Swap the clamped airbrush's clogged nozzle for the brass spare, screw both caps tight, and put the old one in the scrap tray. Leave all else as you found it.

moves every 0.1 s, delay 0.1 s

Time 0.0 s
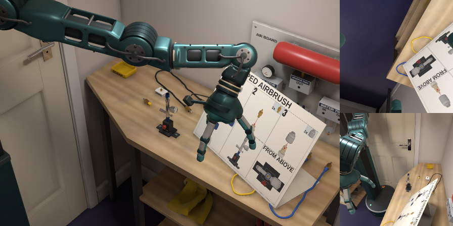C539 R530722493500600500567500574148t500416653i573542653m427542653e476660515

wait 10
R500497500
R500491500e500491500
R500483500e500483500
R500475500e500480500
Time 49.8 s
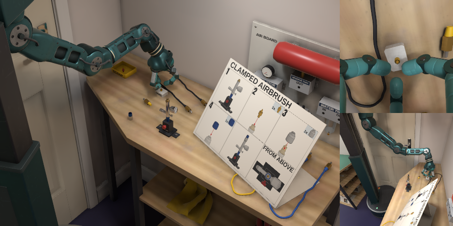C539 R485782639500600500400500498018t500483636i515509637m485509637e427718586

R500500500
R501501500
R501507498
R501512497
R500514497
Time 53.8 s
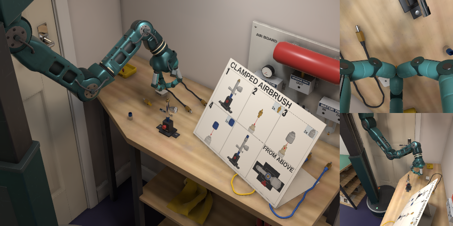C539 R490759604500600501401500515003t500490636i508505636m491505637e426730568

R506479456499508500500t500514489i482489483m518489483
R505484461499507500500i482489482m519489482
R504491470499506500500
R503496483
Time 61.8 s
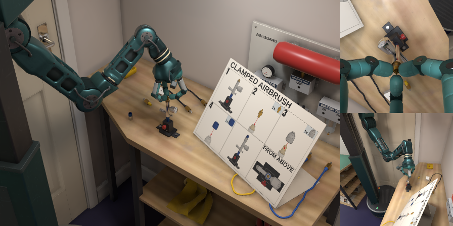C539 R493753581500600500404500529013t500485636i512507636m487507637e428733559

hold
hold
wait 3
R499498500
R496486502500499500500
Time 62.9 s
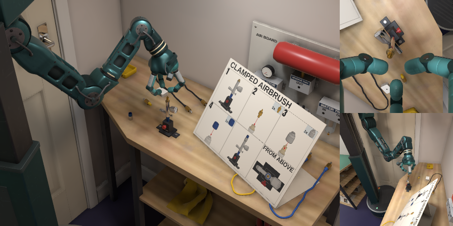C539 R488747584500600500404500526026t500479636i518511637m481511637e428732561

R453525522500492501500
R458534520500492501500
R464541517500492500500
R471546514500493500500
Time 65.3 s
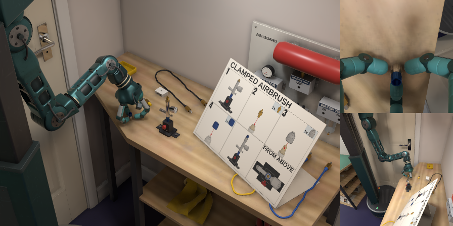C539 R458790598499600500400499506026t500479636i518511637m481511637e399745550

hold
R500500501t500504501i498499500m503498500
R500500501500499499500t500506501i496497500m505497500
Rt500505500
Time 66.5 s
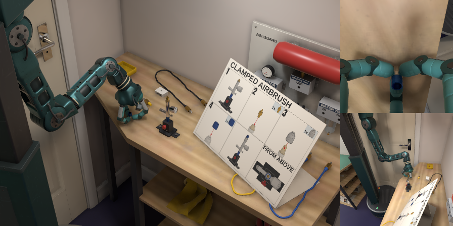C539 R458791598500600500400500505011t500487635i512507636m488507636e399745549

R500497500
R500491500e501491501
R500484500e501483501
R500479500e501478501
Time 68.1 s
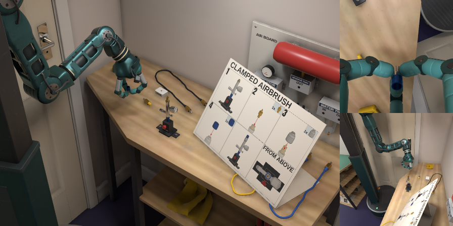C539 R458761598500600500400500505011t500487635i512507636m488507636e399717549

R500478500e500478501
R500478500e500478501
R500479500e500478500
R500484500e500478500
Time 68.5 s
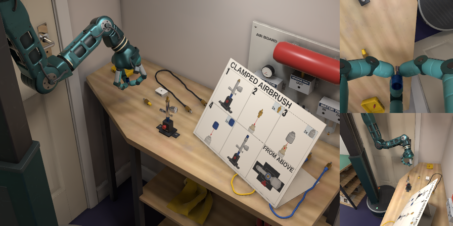C539 R458751598500600500400500505011t500487635i512507636m488507636e399708549

R500491500e500485500
hold
hold
hold
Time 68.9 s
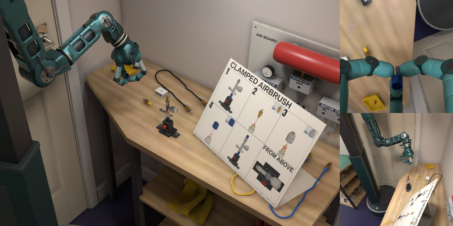C539 R458748598500600500400500505011t500487635i512507636m488507636e399702549

hold
R513495493500513500500
R528491485500526500500
R542492480500536500500
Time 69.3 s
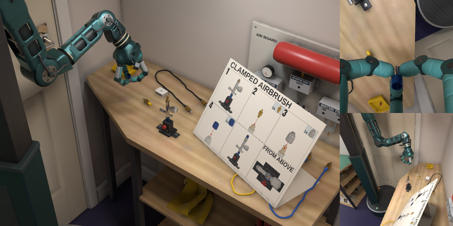C539 R461747596500600500402500517011t500487635i512507636m488507636e400702550

R548497477499541500500t500507496i488493490m512492491
R552500476499543500500t500508495i487492489m513491490
R550502476499541500500t500510494i485491487m515490488
R543504479499535499500t500510493i485491486m515490487
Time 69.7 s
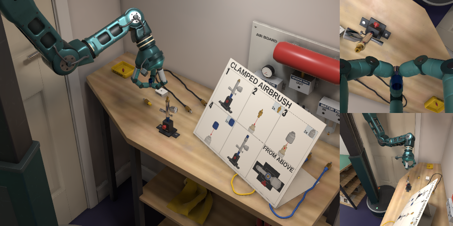C539 R481746587499600500427499569011t500487635i512507636m488507636e414696558

R532505484500526499500m515490487
R517503491500514499500m515490487
R506501497500505500500
hold
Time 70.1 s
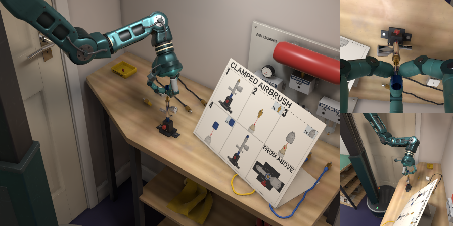C539 R493748581500600500453500588011t500487635i512507636m488507636e428689561

hold
hold
hold
Rm515490487
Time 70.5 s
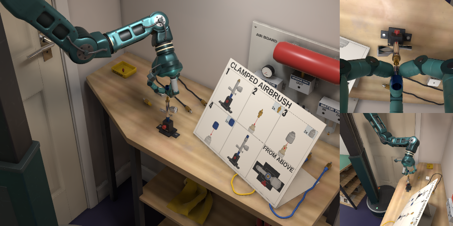C539 R493748581500600500453500588011t500487635i512507636m488507636e429689561

R500500501m515490487
Rm515490487
Rm515490487
Rm515490487
Rm515490487
R500504500m515490487
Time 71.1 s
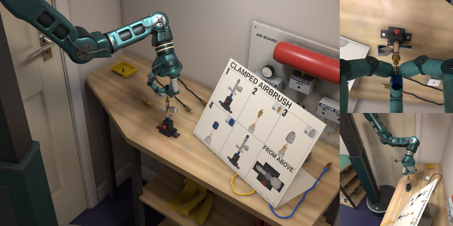C539 R493748581500600500453500588011t500487635i512507636m488507636e429689561

R500510500t500510494m515490487
R500514500m515490487
R500514500500500499500m515489487
R500511499500498499500m515489487
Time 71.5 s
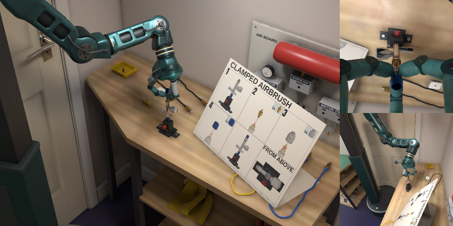C539 R493752581500600500453500588011t500487636i512507636m488507636e429689562

R499507499500494500500m515489487
R500503500500489500500m515489487
R501501501500484500500m515489487
R500500501500481500500i484491486m515489487
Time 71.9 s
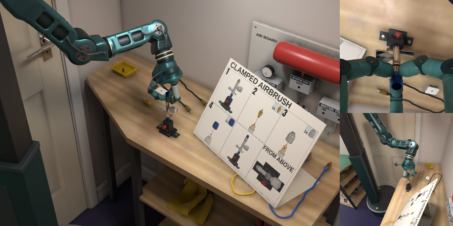C539 R493755581500600500443500582011t500487636i512507636m488507636e428690561

R499500500500480500500m515489487
R499500500500480499500m515489487
R499500499500481499500m515489487
R499500499500481500500m515489487
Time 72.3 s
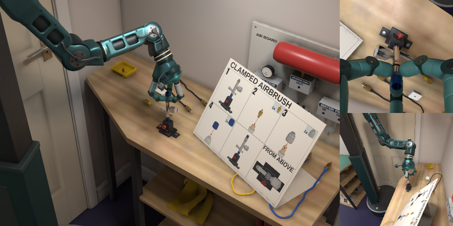C539 R493755581500600499422501562011t500487636i512507636m488507636e423693558

R500500499500481500500m515489487
R500500499500481500500m515489487
R501500499501481500500m515489487
R501500500501480500500m515489487
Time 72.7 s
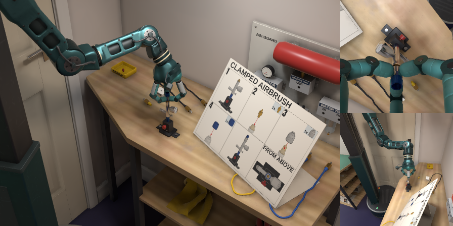C539 R493755581500600499408500539011t500487636i512507636m488507636e420695555

R501500501500480500500m515489487
R501499501500480500500m515489487
R500500501500480500500m515489487
R499500501500480500500m515489487
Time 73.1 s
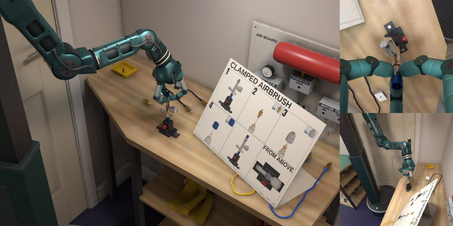C539 R493755581500600500401500510011t500487636i512507636m488507636e418697552

R498500500500480500500m515489487
R498500499501485500500m515489487
R500501499m515489487
Rm515489487
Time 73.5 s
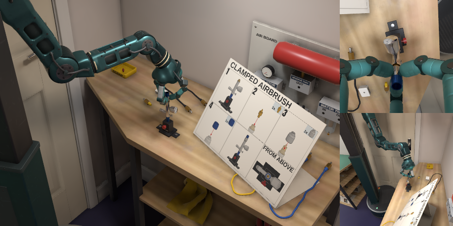C539 R493755581500600500401500486011t500487636i512507636m488507636e416698550

R500500500500500500500m515489487
R500500500m515489487
Rm515489487
Rm515489487
R500500500m515489487
R500501500m515489487
Rm515489487
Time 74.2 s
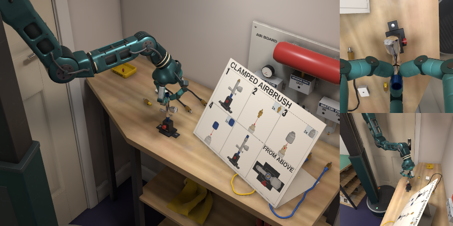C539 R493756581500600500401500486011t500487636i512507636m488507636e416698549

R500502500m515489487
Rm515489487
Rm515489487
Rm515489487
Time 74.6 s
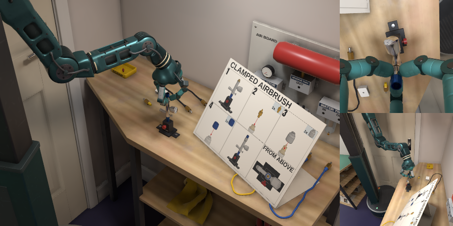C539 R493756581500600500401500486011t500487636i512507636m488507636e416698550

Rm515489487
Rm515489487
R500501500500506500500t500509494i486491487m513489488
R500501500500516500500t500508495i487492488m513490489
R500501500500529501500i487492489m512490490
R500501500500542502500i488492489m511490490
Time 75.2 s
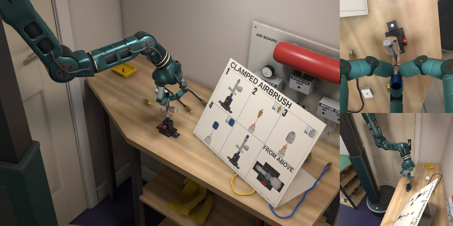C539 R493756581500600500400500492011t500487636i512507636m488507636e416697550

R500501500500550503500t500507496m511490491
R500501500501553503500i488493490m511491491
R500501500502553503500m510491491
R500501500502553502500i489493490m510491491
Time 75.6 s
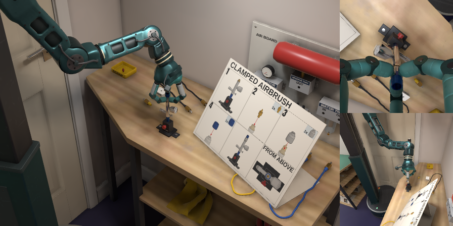C539 R493756581497600503419496559011t500487636i512507636m488507636e423693557

R500501500501553502500i489493490m510491491
R500501500501553501500i489493490m510491491
R500501500500553500500m510491491
R500501500500553500500t500506497m510491492
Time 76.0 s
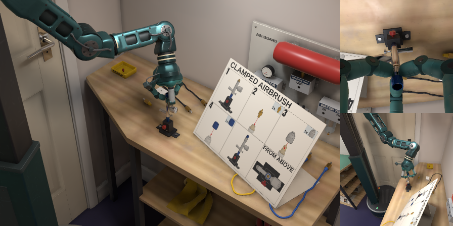C539 R493756581498600507474493596011t500487636i512507635m488507636e434685562

R500501500501553500500m510491492
R501501500501553500500i489493491m510491492
R501501500501553501500i489493491m510491491
R501500500501553500500i489493491m510491491
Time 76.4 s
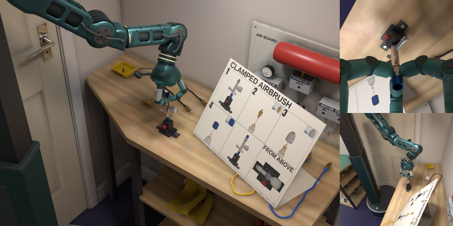C539 R493756581505600505556493583011t500487636i512507635m488507636e444676564

R501500500501553500500i489493491m510491491
R501501500501553500500i489493491m510491491
R501501500501553500500i489493491m510491491
R501500500501554499500i489493491m510491491
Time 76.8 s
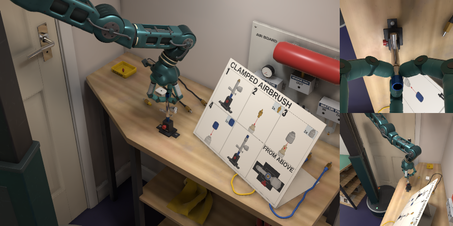C539 R493756581507600501598493521011t500487636i512507635m488507636e450671561

R501501499501554499500i489493491m510491491
R501501499501553499500i489493491m510491491
R501501499500553499500i489493491m510490491
R501501499500553499500i489493491m510490491
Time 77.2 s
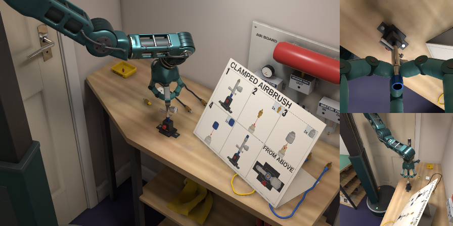C539 R493756581505600496585493447011t500487636i512507635m488507636e444680554

R500501499500554498500i489493491m510490491
R500500499500554498500i489493491m510490491
R500500499501554498500i489493491m510490491
R500501499501553498500i489493491m510490491
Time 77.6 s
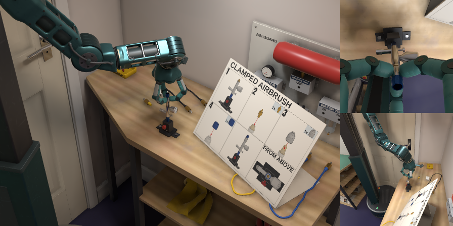C539 R493756581501600492533492406011t500487636i512507635m488507636e434689550

R500501499500554498500i489493491m510490491
R500500499499554499500i489493491m510490491
R500500499500548499500i489493491m510490491
R500500499500537498500t500507496i490493491m510490491
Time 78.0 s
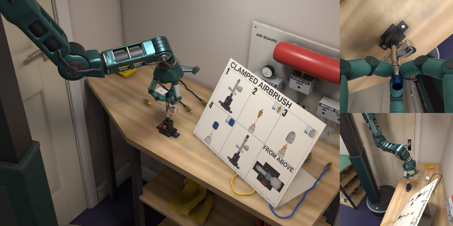C539 R493756581495600494450492414011t500486636i512507635m488507636e424695548

R500500499500524498500i490493491m510490491
R500500500499511498500i490493491m510490491
Ri490493491m510490491
Ri490493491m510490491
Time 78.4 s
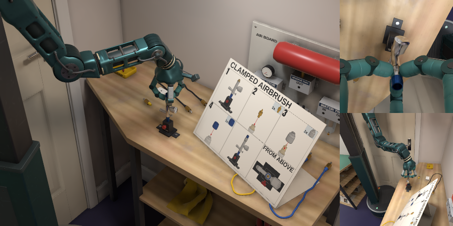C539 R493756581494600496422493438011t500486636i512507635m488507636e420696548

Ri490493491m510490491
R500500499500498500500t500504498i495496496m505495496
R500500499500496500500t500499500i499500500m501500500
R500500499500489500500i501500500m499500500
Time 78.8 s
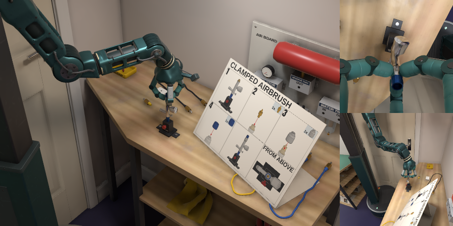C539 R493756581495600496422493438011t500486636i512507635m488507636e420696548

R500500500500480500500t500498500i501501500m499501500
R500501500499468500500t500498500i502501500m498501500
R500500500499455500500t500497500i502501500m498501500
R500500500500447500500t500497500i503502500m497502500
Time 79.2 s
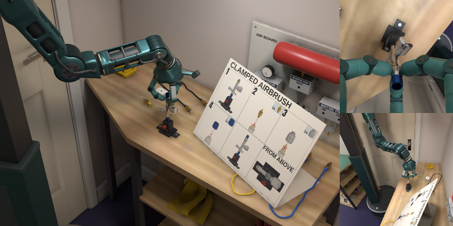C539 R492756581496600494442493419016t500484636i514508636m486508636e422695548

R501499500501444500500
R501499500500444501500
R501499500500444501500
R501500500500444501500
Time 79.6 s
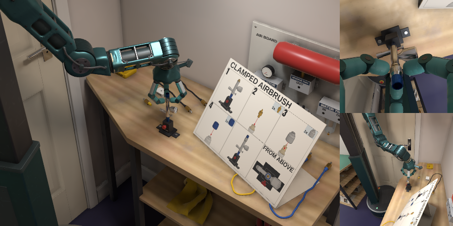C539 R492756581501600493507493401022t500481636i516509636m484509636e432690549

R501500500500443500500
R501499501500443500500m499500500
R500499501500444501500
R500499501500444501500
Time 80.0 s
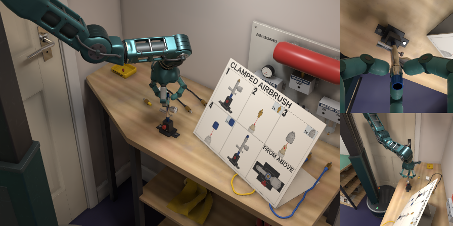C539 R493756581506600495577492437022t500481636i517510636m483510636e443681554

R500499501500444500500
R500499501500444500500
R499499501499444500500
R499499501499444500500
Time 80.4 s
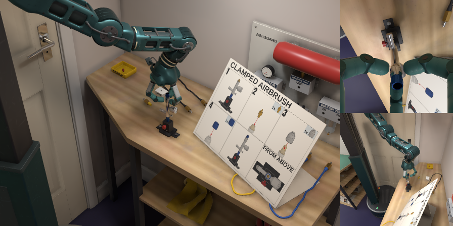C539 R493756581507600502597492523023t500480636i517510636m483510637e449672561

R499500500500443500500
R499500500500443500500
R500500500499444500500
R500500501499444500500
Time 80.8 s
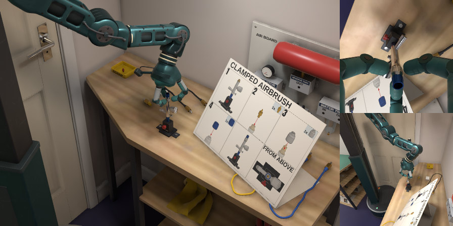C539 R493756581503600507550492586023t500480636i517510636m483510637e443677564

R499500501500444500500
R499501500500444499500
R499501499500444499500
R499500499500444500500
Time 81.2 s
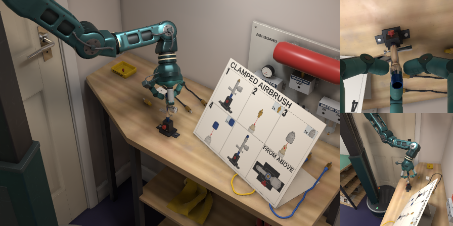C539 R493756581498600507471493596023t500480636i517510636m483510637e433686562

R499500500500443500500
R499500500500443499500
R499500499500444499500
R500500499500450500500
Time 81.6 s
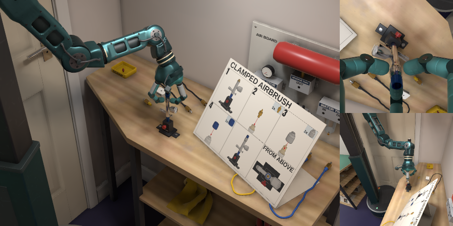C539 R492756581493600503411493545023t500480636i517510636m483510637e423694555

R501500499500461500500
R501500500501475500500
R500500500501488500500
hold
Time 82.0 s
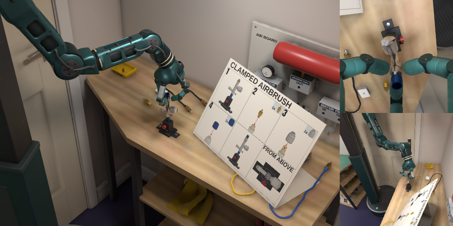C539 R493756581493600499401493489023t500480636i517510636m483510637e420696551

hold
R500500500500501500500
hold
R500500500
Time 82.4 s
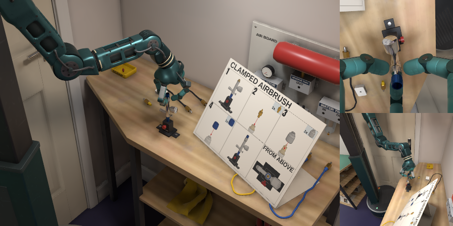C539 R493756581493600499401493486023t500480636i517510636m483510637e419696551

Rt500505500i496498500m504497500
hold
R499501500m504497500
Rt500504501i496498501m505497500
Rt500499500i496498500m500500499
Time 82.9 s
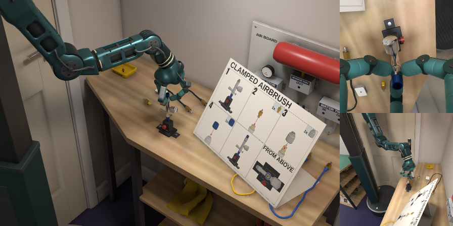C539 R493756581493600499401493486014t500485636i514508636m487508637e419696551

Rt500502498i496498497m504498497
R500501499500506500500t500505495i493496493m508495493
R500500500500516500500
R500499500500529500500t500505497
R500499500500542500500i494497496
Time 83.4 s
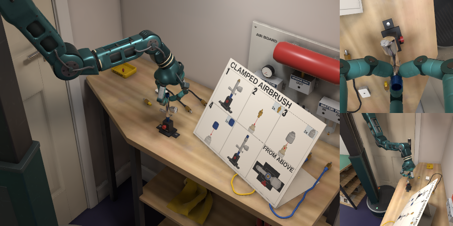C539 R492756581493600500400493496012t500486635i512507635m488507636e419696551

R500499500500550500500m508495495
R500499500499552500500t500506496i492495495m509494494
R500499500499553500500t500507496i491495494m510494493
R500499500500553500500t500507495i491494493m511493492
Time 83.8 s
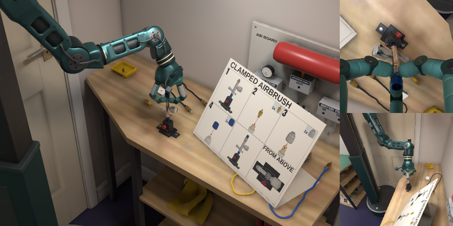C539 R492756581494600504419493558011t500486635i512507635m488507636e424693556

R500499500500554500500m510493492
R500499500500553500500m510493492
R500499500500553500500
R501499500500553500500
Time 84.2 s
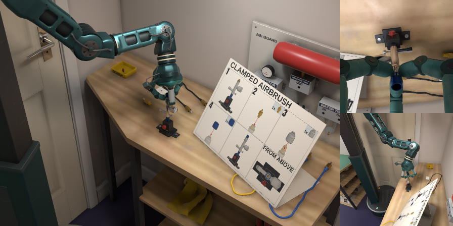C539 R493756581499600507483493598011t500486635i511507635m488507636e434685562

R501499500500553500500
R500499499500553500500
R500499499500553500500
R500499499500553500500
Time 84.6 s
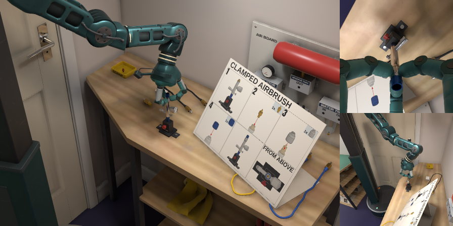C539 R493756581505600506556493582011t500486635i512507635m488507636e444676565

R500499499501553500500
R500499499501553500500
R500499499501553500500
R500499499501553499500i491494493m510493492
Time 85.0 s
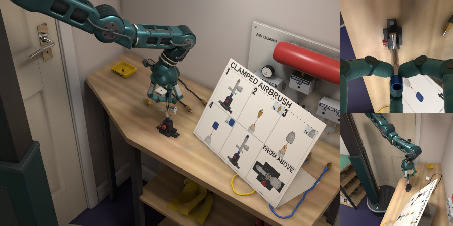C539 R493756581507600501598493521011t500486635i512507635m488507636e450672561

R500499499501553499500m510493492
R500499499501553499500m510493492
R500499499501554499500i491494492m510493492
R500499499500554499500i491494492m510493492
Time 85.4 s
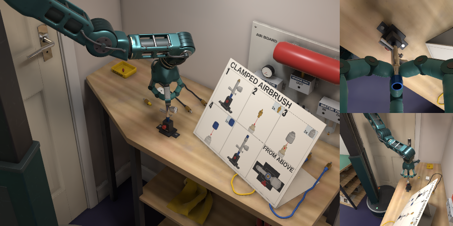C539 R493756581505600496585493448011t500486635i512507636m488507636e444680554

R500499499500553499500i491494492m509493492
R500499499501554498500i491494492m509493492
R500499499501554498500i491494492m509493492
R500499499500553498500i491494493m509493493
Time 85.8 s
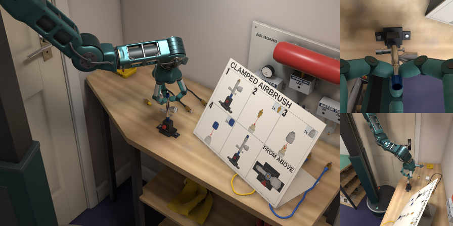C539 R493756581501600492524493403011t500486635i512507635m488507636e434689549

R500499499500553498500i491494492m509493493
R499499500500554498500i491494493m509493493
R500499500500548498500i491493493m509493493
R500499500500538498500i491493492m509493493
